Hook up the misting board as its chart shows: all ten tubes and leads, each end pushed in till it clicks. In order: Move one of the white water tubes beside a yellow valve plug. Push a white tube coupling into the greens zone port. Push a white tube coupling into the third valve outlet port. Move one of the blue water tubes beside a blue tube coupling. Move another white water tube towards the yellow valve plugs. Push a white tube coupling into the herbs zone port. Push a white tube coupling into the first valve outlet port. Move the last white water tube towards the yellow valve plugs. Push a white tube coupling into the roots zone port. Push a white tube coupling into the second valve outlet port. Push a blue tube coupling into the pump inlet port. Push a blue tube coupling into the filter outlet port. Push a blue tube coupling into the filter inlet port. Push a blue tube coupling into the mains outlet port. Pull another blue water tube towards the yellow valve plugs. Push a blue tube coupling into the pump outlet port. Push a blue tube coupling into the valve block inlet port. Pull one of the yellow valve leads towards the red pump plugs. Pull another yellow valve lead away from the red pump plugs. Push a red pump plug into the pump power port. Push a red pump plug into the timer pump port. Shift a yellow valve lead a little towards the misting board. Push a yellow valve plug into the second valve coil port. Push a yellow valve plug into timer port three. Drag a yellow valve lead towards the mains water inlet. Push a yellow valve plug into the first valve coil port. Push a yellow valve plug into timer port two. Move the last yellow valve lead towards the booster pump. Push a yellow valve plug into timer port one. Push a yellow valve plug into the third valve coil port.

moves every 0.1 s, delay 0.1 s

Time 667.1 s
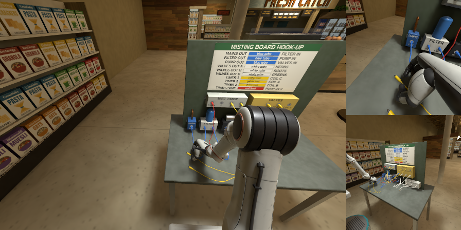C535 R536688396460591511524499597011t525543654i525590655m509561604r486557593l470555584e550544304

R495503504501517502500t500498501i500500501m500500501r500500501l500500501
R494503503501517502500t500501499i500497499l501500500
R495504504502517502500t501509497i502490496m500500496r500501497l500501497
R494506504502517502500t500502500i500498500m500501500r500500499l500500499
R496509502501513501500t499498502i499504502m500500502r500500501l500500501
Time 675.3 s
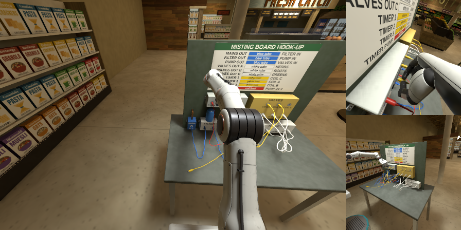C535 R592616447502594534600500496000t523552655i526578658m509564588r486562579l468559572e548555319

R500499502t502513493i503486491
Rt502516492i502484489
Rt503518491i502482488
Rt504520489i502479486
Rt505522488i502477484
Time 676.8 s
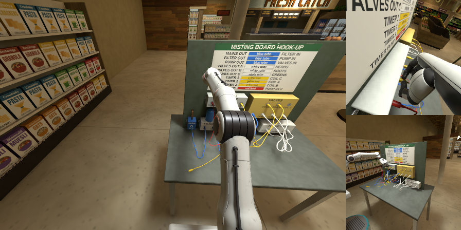C535 R592616450503595532599500490000t521553655i526578658m509564588r486562579l468559572e548561326

hold
R500499501
R500499499t505518491i503482489
Rt502506497i501493496
Rt499499500i499500500
R500499500t499498500i499502500
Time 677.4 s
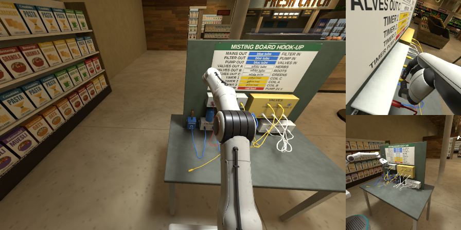C535 R592616450503595532599500490000t521553655i527578658m509564588r486562579l468559572e548560325

Rt500498500i500502500
Rt500498500i500503500
Rt501494500i499507500m500499503r500499502l500499502
Rt502491500i498510499m500499508
Rt503494500i499507499m500499508r500497508l501497507
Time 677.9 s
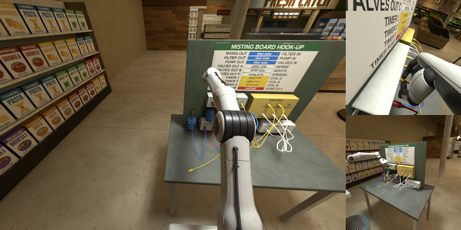C535 R592616450503595532600500490006t521547655i526585658m509564591r486561580l468559573e548560325

Rt502498500m499500509r500498505l501499504
Rt501501500m499499508r500498509l501498507
Rt501501500i500499500m500499507r500499507l501499506
Rm500500503r500499506l501499505
Rm500500502
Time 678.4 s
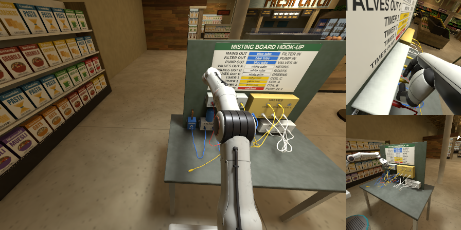C535 R592616450503595532600500490011t524544655i525590657m509562604r486557592l469556583e548560325

Rl501500501
hold
hold
R500498493t500496500i499503500
R500496487
R499493479
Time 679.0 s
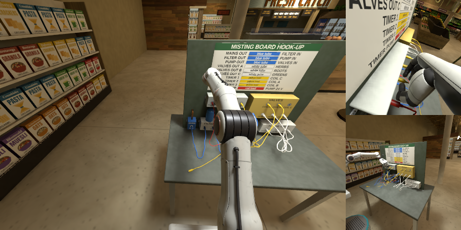C535 R592615447503595532600500490015t524541655i524592657m509562605r486557594l470555584e548558322

R498492472
R491492462
R483493455
R474497454
R469502458
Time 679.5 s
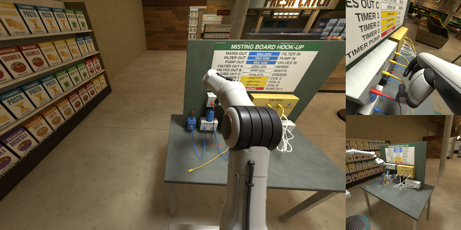C535 R585613428503594533600500490016t524540655i524593657m509562605r486557594l470555584e545542302

R465508462
R462510464
R460512466
R460513468
R462513472
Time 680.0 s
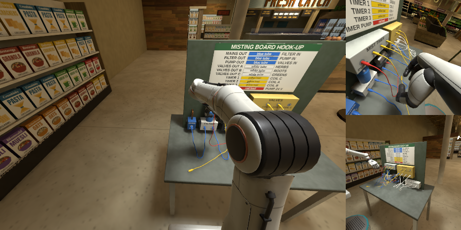C535 R565619409504594533600499490016t524540655i524593657m509562605r486557594l470555584e540535287

R468511478
R478508485499499501500
R489505492
R496501497499500501500
hold
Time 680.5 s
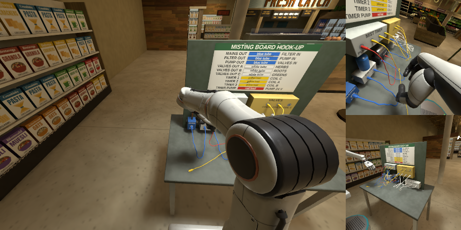C535 R554623402503594533600500491016t524540655i524593657m509562605r486557594l470555584e539534282

hold
hold
hold
B504494500
B512483500
B521471500
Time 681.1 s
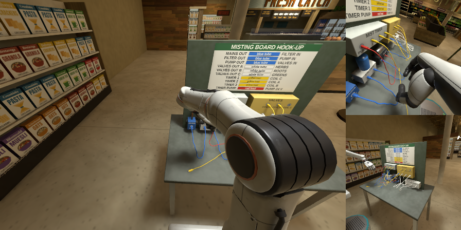C535 R554622402503594533600500490016t524540655i524593657m509562605r486557594l470555584e541534284

R503501501 B527462500
B531456501
B534452501
B534452500
B532455500
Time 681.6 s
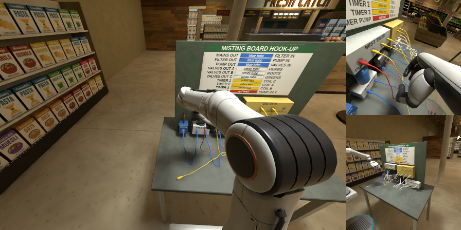C535 R554623402503595532600500491016t524540655i524593657m509562605r486557594l470555584e541534285

B528461501
B522470501
B513482500
B505493499
hold
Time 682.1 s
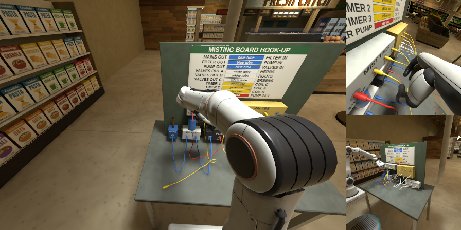C535 R554623401503595532600500491016t524540655i524593657m509562605r486557594l470555584e538534282

hold
hold
hold
hold
R499499498
